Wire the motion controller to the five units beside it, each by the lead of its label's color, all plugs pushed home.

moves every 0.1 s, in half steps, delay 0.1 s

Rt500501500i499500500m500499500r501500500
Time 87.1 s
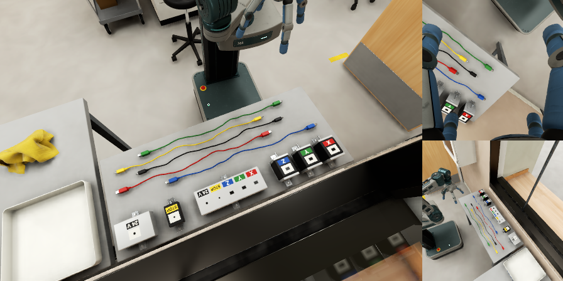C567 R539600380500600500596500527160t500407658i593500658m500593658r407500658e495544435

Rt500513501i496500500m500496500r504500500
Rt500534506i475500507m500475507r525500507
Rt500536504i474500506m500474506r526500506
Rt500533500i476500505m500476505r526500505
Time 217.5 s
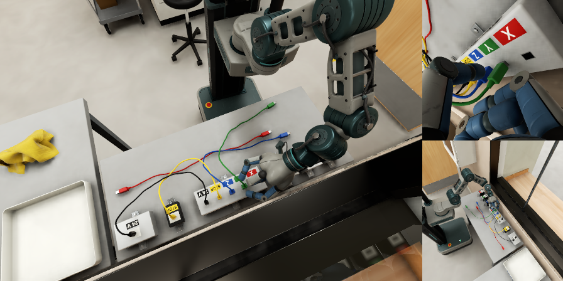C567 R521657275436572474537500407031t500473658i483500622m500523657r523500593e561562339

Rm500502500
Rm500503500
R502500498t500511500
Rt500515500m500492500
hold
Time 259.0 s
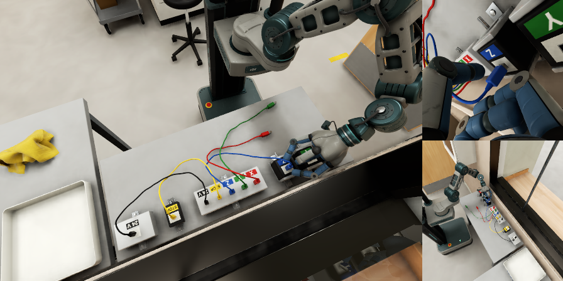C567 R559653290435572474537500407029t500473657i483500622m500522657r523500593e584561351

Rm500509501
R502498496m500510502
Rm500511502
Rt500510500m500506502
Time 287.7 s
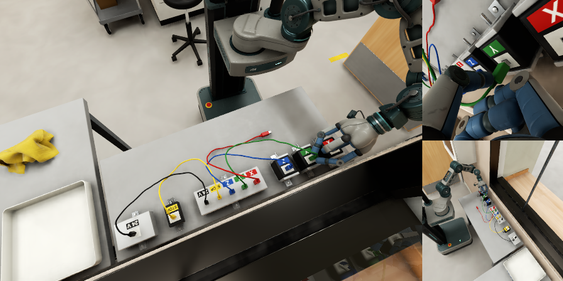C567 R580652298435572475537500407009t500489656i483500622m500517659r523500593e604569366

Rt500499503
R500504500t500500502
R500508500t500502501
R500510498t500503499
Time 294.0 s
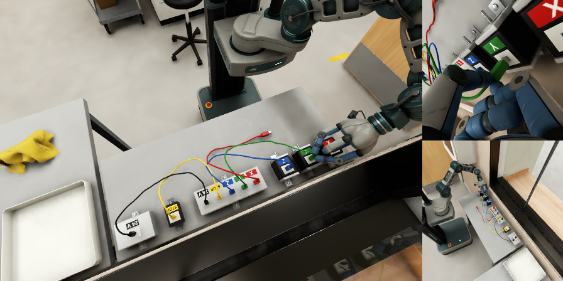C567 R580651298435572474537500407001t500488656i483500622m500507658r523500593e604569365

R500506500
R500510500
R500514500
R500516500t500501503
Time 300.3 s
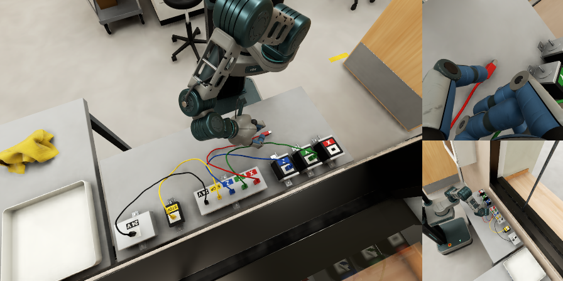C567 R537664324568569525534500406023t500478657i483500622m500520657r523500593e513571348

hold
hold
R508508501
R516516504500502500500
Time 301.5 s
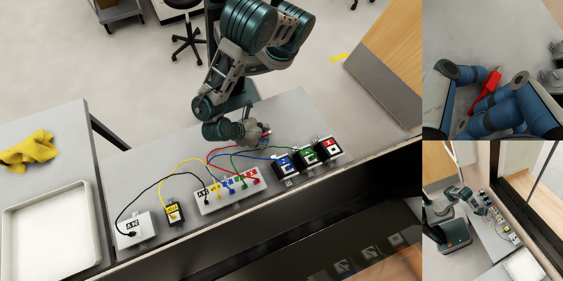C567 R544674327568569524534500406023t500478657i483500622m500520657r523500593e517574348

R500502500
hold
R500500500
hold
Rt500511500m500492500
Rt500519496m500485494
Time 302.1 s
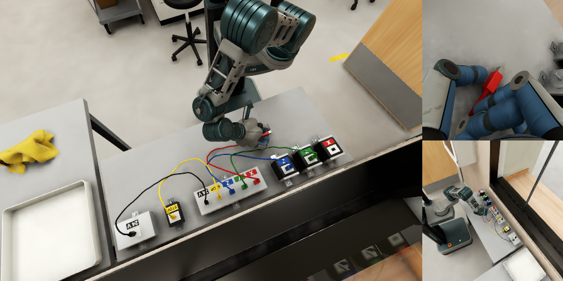C567 R544674327568569524534500406022t500478657i483500622m500520657r523500593e517574348

Rt500520494m500484493
Rt500520491m500482490
Rt500523488
Rm500480489
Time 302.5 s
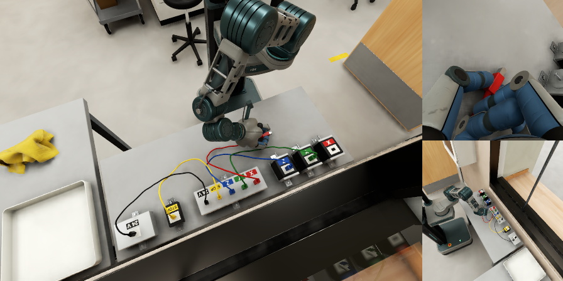C567 R544674327568569524534500406008t500489657i483500622m500517658r523500593e517574348

Rm500478488
Rt500517490m500475486
hold
hold
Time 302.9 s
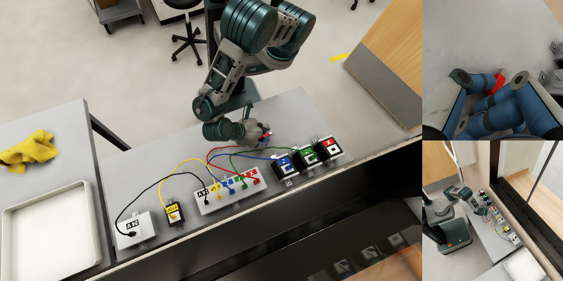C567 R544674327568569524534500406008t500493657i483500622m500520659r523500593e517574348

R500496500
R500488500
R500478500
R500470500
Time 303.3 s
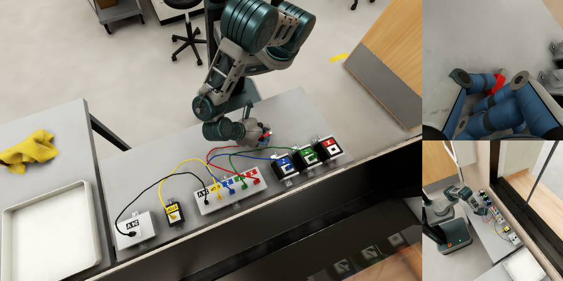C567 R544672327568569524534500406008t500493657i483500622m500520659r523500593e518573348

R500468500
R500468500
R500474500
R500482500
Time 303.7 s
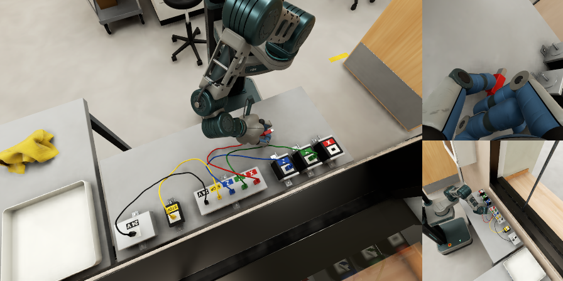C567 R544666327568570524534500406008t500493657i483500622m500520659r523500593e519569350

hold
hold
hold
R504490500497500506500
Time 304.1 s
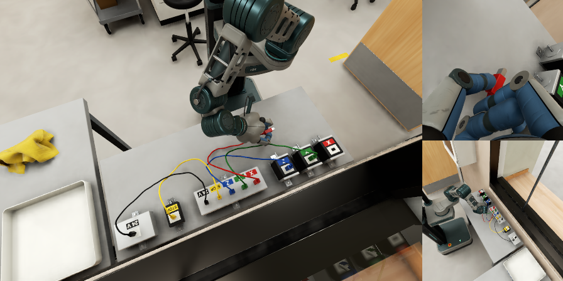C567 R544664327568570524534500406008t500493657i483500622m500520659r523500593e519568350

R510478499491500515500
R522460498485500530500
R529444493480500542500
R545432492473500553500
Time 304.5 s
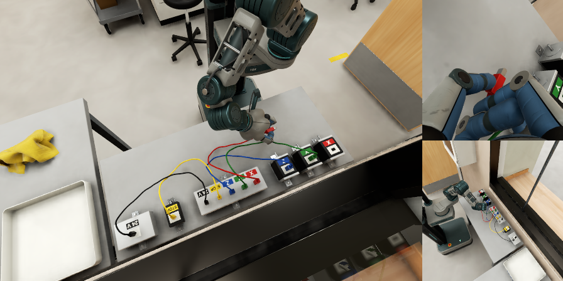C567 R545660326560578520533498406008t500493657i483500622m500520659r523500593e528561356

R559430488470500561500
R577440483470498561500
R592456477471498559500
R606474472473498555500
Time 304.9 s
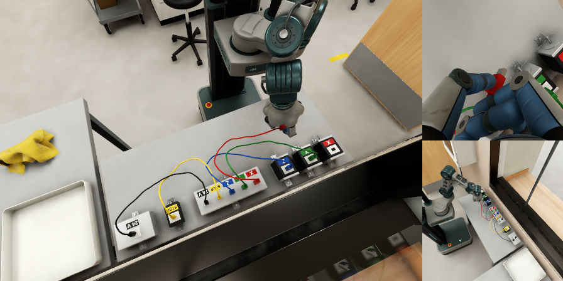C567 R556647323524597501536493407008t500493657i483500622m500520659r523500593e560547380

R616488471477500552500e591508546
R617500467478500548500e589524512
R613508465478500546500
R601516466480498542500
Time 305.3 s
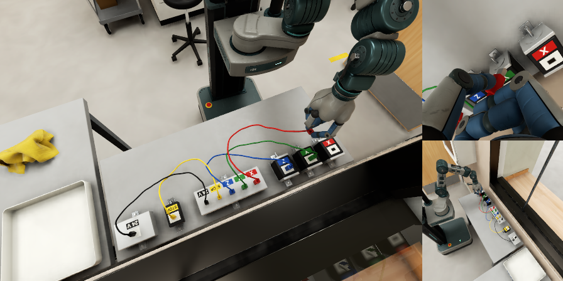C567 R578644317487598484539490409008t500493657i483500622m500520659r523500593e579548391

R588522470483498536500
R564524474486500525500
R544522480490500517500
R523518486495500511500
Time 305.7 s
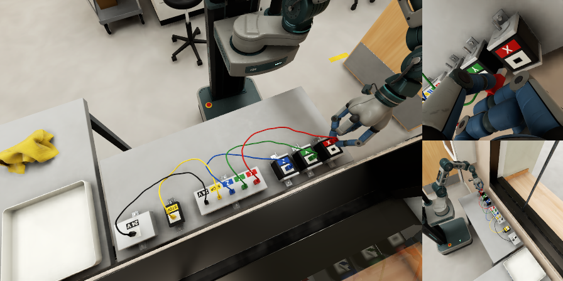C567 R595647310464589473542490410008t500493657i483500622m500520659r523500593e597556385

R509512491
R502506496
hold
hold
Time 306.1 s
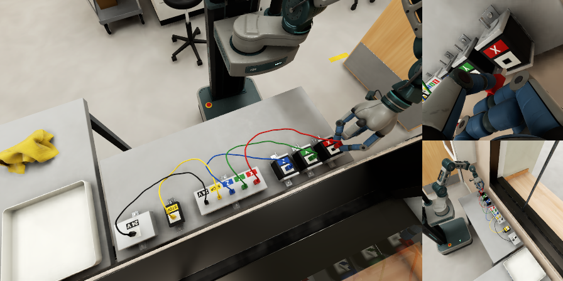C567 R598650308459587471543490410008t500493657i483500622m500520659r523500593e601560382

hold
R500506500
R502514500
R502516500
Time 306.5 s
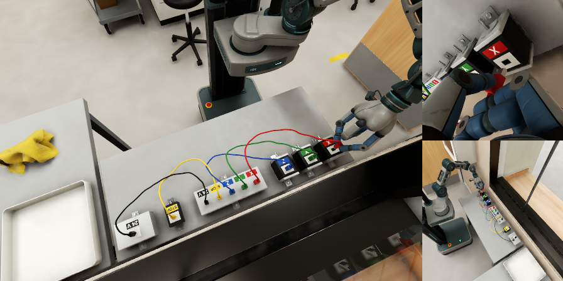C567 R598651308460587471543490410008t500493657i483500622m500520659r523500593e601560381

R502514500
R500508500
R500506498
R500508498
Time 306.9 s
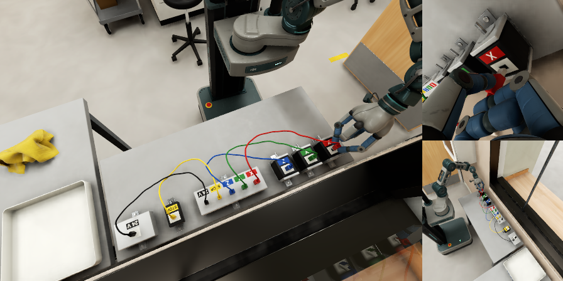C567 R599653308459587471543490410008t500493657i483500622m500520659r523500593e602561381

R500514500
hold
hold
R500502500
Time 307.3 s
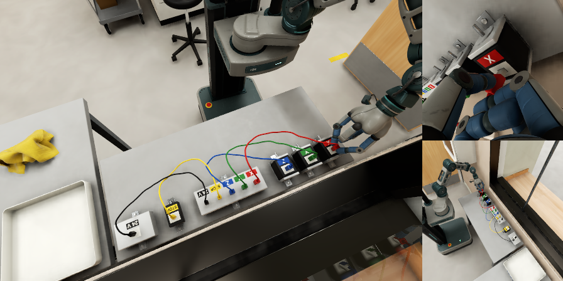C567 R599655308460587471543490410007t500493657i483500622m500520659r523500593e602562380

hold
hold
R502502502
R504502502
R508502503500500500500
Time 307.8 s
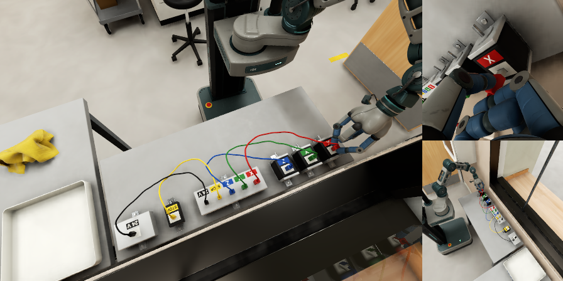C567 R599655308460587471543490410007t500493657i483500622m500520659r523500593e602562380

R508502503
R508502503
R508504503
hold
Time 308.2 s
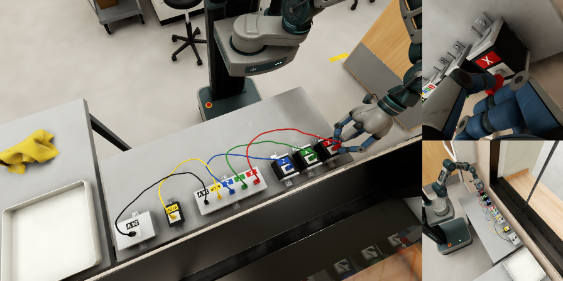C567 R600655308459586470542489410007t500493657i483500622m500520659r523500593e603562381

hold
R504502502
hold
hold
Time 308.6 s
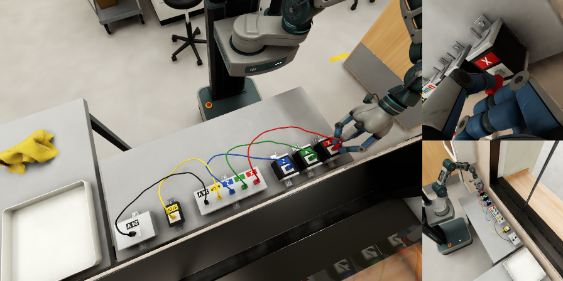C567 R600655309459586470542489410007t500493657i483500622m500520659r523500593e603562381

R502506500
R500512500
R500514500
R500514500
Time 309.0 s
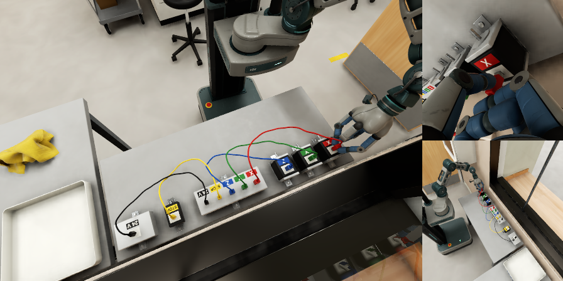C567 R600656309459586470542489410007t500493657i483500622m500520659r523500593e603562380

R500516500
R500520500
R500522500
R498522500
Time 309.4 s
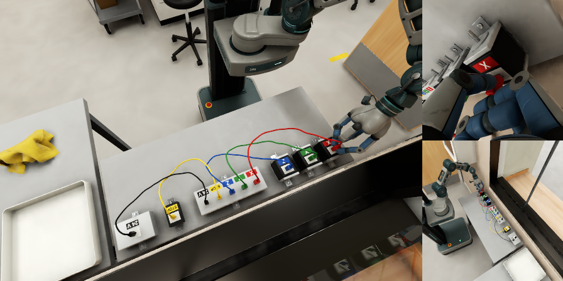C567 R600658309459586470543489410007t500494656i483500622m500520659r523500593e603563380

R496522500
R496524498
hold
hold
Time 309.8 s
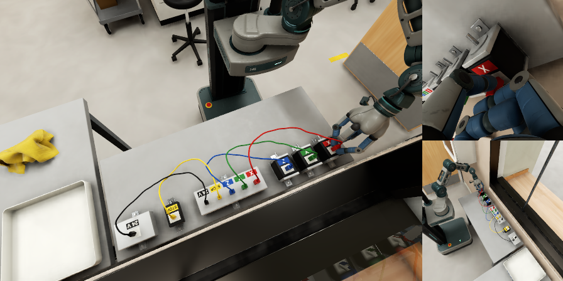C567 R600659309460586470543488410007t500495655i483500622m500521659r523500593e604563380

hold
R498514498
R500508498
R500506500
R500504500
hold
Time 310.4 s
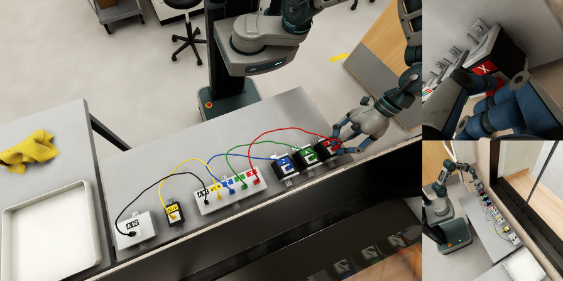C567 R600658309460586470543489410007t500495655i483500622m500521659r523500593e603563380

R500504498
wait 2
Rt500488499m500503498
Rm500508499
Rt500488498m500508499
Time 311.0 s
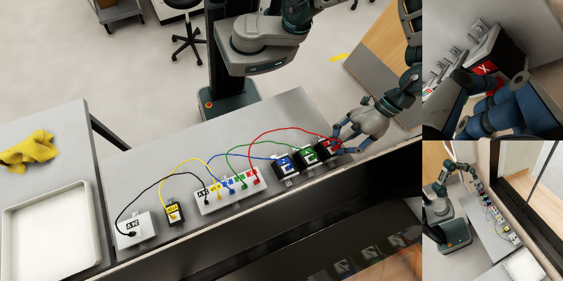C567 R600658309460587470543489410009t500493655i483500622m500522659r523500593e603563380

Rt500486501m500505499
Rt500491503m500497499
Rt500495503m500495500
Rt500500503m500495500
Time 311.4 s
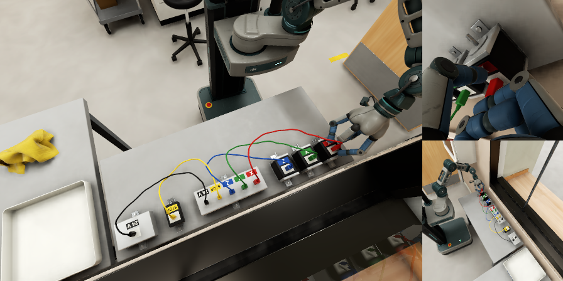C567 R600659309460587471543490410032t500476655i483500622m500528657r523500593e603563380

Rt500500503m500497500
Rt500499504m500498500
Rt500498503m500497500
Rt500496502m500495499
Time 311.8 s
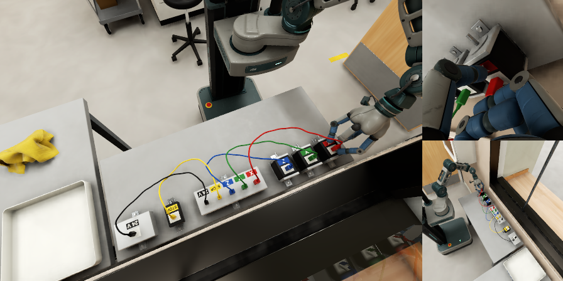C567 R600658309460587471543490410027t500478658i483500622m500524658r523500593e603563380

R498506498t500495500m500494499
Rt500494498m500493498
Rt500494497m500493497
Rt500495497
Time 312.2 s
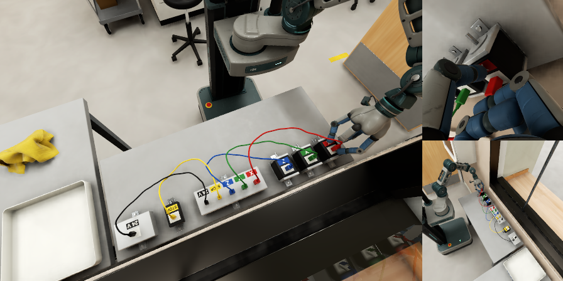C567 R601658309460587471543490410027t500476658i483500622m500522658r523500593e604563380

Rt500498498m500496496
Rt500503501m500497497
Rt500504502m500498497
Rt500505503m500499499
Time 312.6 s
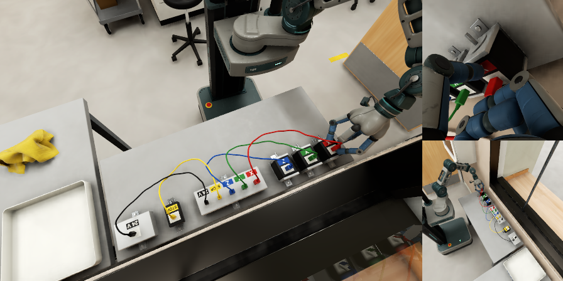C567 R600659309460587471543489410029t500473656i483500622m500522656r523500593e603563380

Rt500506503m500498500
Rt500505503m500497501
Rm500495501
Rt500499500m500494500
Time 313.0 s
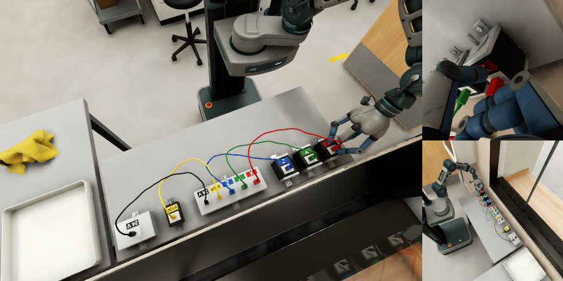C567 R600658309459587471543490410025t500480659i483500622m500524658r523500593e603563380

Rt500494498m500493499
Rt500490496m500492497
Rt500489496m500493496
Rt500490496m500497496
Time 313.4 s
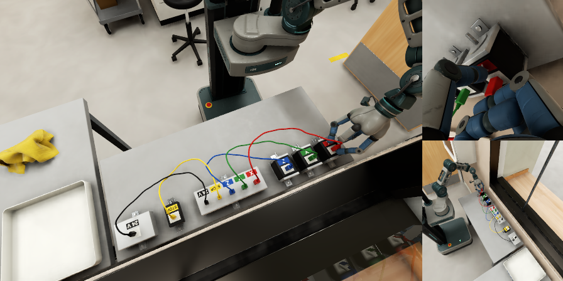C567 R600659309460587471543490410026t500476657i483500622m500521659r523500593e603563380

Rt500500501m500500497
Rt500506503m500501497
Rt500508503m500500498
Rt500511503m500498499
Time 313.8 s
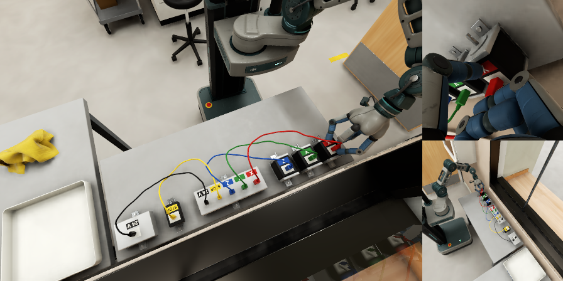C567 R600659309459587471543490410033t500471656i483500622m500523657r523500593e603563380

Rt500511502m500496501
Rt500509502m500493501
Rt500501501m500492501
Rt500492500m500491500
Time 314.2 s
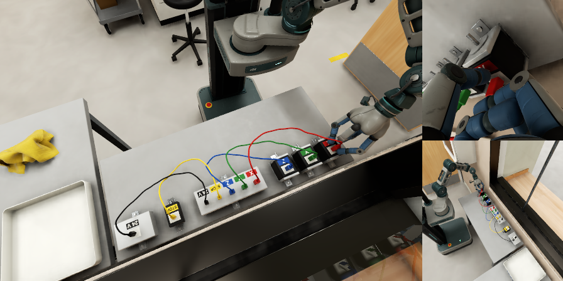C567 R600658309459587471543490410018t500485659i483500622m500522658r523500593e603563380

Rt500488497
Rt500488497m500493497
Rt500489496m500499497
Rt500496500m500506499
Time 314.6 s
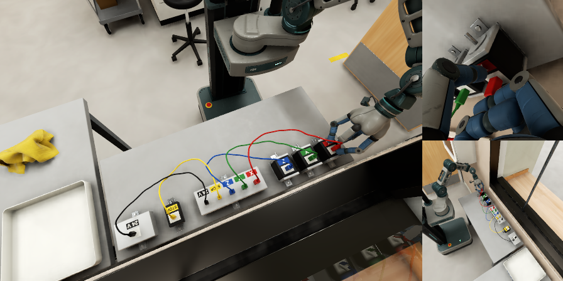C567 R601659309460587470543489410026t500475656i483500622m500520660r523500593e603563380

Rt500503502m500508499
Rt500506503m500508499
Rt500510503m500501499
Rt500510503m500496499
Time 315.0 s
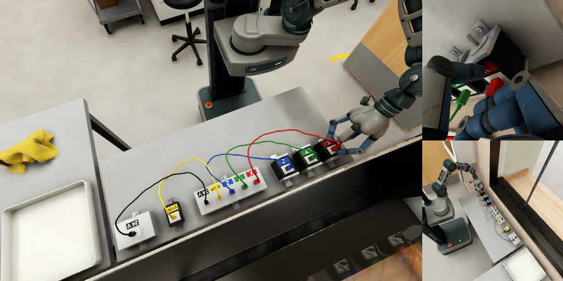C567 R600658309459587471543490410034t500475657i483500622m500528658r523500593e603563380

Rt500508502m500494500
Rt500502501
Rt500494499m500496500
Rt500488497m500495499
